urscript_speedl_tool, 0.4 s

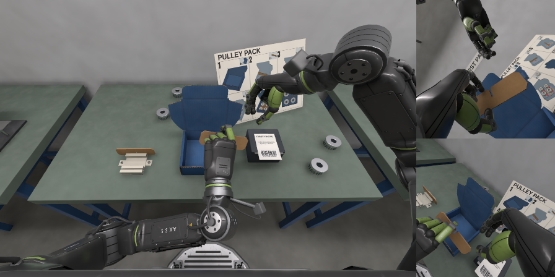R 123 312 325, -25 96 -12, -41 1 91, 24, tips 15 27 124, 24 66 126, 6 66 125, -10 40 66, -21 39 60. L 28 390 306, -17 43 89, -24 85 -46, 23, tips 17 -20 107, 17 -72 108, 6 -45 63, -10 -43 56, -22 -42 51. Base. Head 0 52. Camera 580, 0 78 62, 100 0 0

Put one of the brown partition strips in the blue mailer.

speedl(in_tool([0.058, 0.005, -0.014, 0.22, -0.23, -0.07]), a=5) # right
rq_move(191) # right
set_thumb([0.000, 0.000, 0.000]) # right
set_index([0.000, 0.000, 0.000]) # right
set_middle([0.000, 0.000, 0.000]) # right
set_ring([0.000, 0.000, 0.000]) # right
set_little([0.000, 0.000, 0.000]) # right
speedl(in_tool([0.000, -0.023, -0.045, 0.25, -0.45, -0.51]), a=5) # left
rq_move(234) # left
set_thumb([0.000, 0.000, 0.000]) # left
set_index([0.000, 0.000, 0.000]) # left
set_middle([0.000, 0.000, 0.000]) # left
set_ring([0.000, 0.000, 0.000]) # left
set_little([0.000, 0.000, 0.000]) # left
set_base([0.000, 0.000, 0.000])
set_head([0.00, 0.00])
